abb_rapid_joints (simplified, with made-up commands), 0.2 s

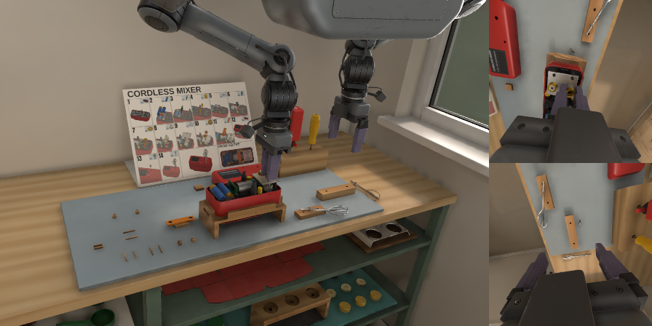R joints 64 59 -110 126 -61 -35 57, 254 -257 201, 0 0 -100, 100 5 0, 94. L joints 65 4 -119 105 -66 -32 104, 216 3 155, 0 0 -100, -100 -4 0, 17. Torso joints 779. Base. Camera -599 491 642, 80 -41 -44, -42 -91 7
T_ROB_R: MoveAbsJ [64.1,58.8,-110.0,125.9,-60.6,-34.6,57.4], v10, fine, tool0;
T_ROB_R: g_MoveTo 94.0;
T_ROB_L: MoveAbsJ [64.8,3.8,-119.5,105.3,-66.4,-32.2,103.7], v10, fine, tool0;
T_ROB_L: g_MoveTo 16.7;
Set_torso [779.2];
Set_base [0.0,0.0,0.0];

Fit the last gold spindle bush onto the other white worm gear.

T_ROB_L: MoveAbsJ [64.6,3.8,-119.6,104.9,-66.0,-32.3,103.3], v20, fine, tool0;
T_ROB_L: g_MoveTo 9.6;
Set_base [-0.1,0.1,0.0];
